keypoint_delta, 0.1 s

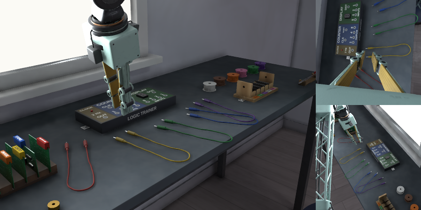R -104 342 868, 4 93 36, 65 24 -72, 30. Camera 466, 0 37 93, 100 1 0

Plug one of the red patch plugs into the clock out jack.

R484516461475486516492490538
